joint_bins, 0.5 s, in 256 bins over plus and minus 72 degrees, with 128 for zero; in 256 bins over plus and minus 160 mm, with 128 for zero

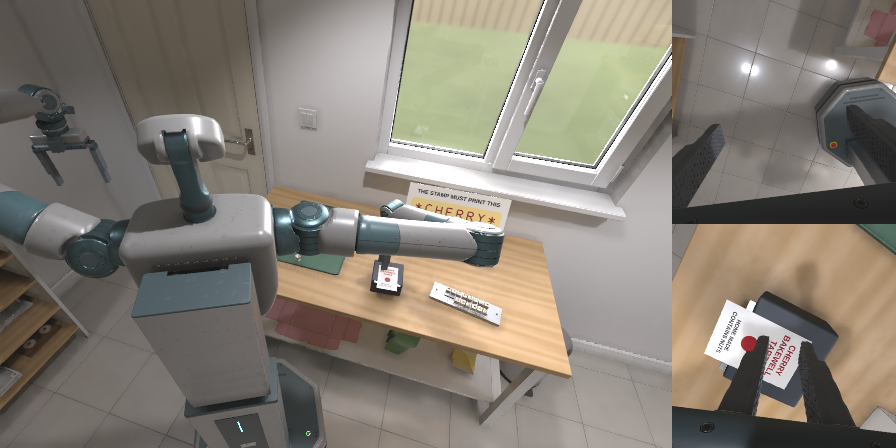R joints 90 107 -118 131 -109 70 120, 263 -542 128, 0 0 -100, 100 -4 0, 32. L joints -18 123 24 112 120 -81 32, 475 439 457, 0 0 -100, 0 -100 0, 128. Torso joints 795. Base. Camera -543 -174 1112, 72 -16 -67, -18 -98 4

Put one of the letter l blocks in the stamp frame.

122 91 124 136 116 125 149 63 128 128 128 128 128 128 128 255 128 128 128 128
